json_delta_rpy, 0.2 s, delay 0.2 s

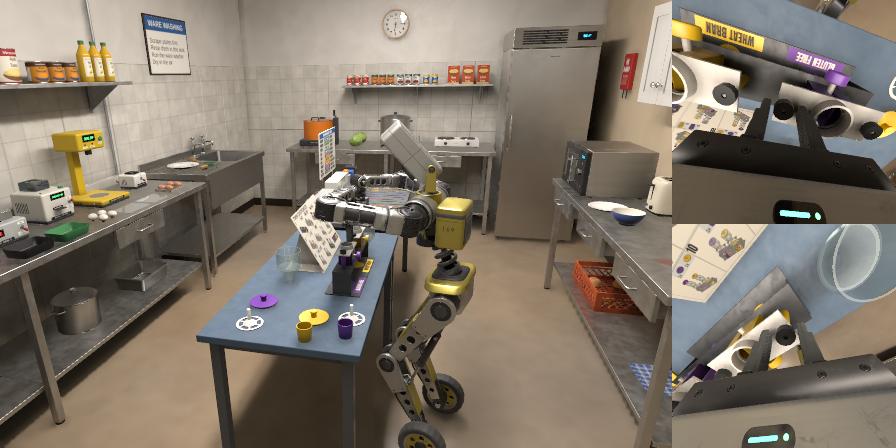R 418 -153 195, 0 0 -100, -20 -98 0, 36. L 367 51 195, 0 0 -100, -28 96 0, 36. Base. Camera -424 1694 875, 44 -84 -32, -89 -46 -2

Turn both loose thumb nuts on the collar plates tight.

{"right": {"rotation": {"roll": 0.2, "pitch": -0.1, "yaw": 23.3}}, "left": {"rotation": {"roll": 0.0, "pitch": 0.0, "yaw": 23.0}}}
